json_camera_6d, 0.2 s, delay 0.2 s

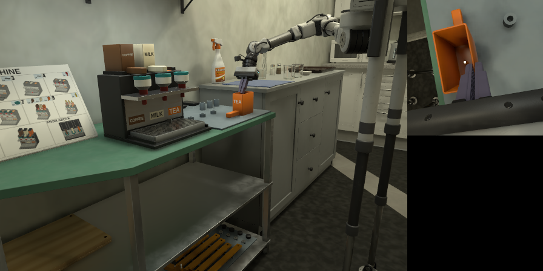R 180 -209 1444, -29 95 -15, -78 -14 61, 3. Base. Camera 1103, -3 -96 -27
{"arm": {"position": [0.180, -0.209, 1.444], "rotation": [-0.552, -0.292, -0.781, -0.782, -0.145, 0.607], "gripper": 0.003}, "base": [0.000, 0.000, 0.000]}

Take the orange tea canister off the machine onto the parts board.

{"arm": {"position": [0.181, -0.221, 1.441], "rotation": [-0.552, -0.291, -0.781, -0.781, -0.145, 0.607], "gripper": 0.000}, "base": [0.000, 0.000, 0.000]}
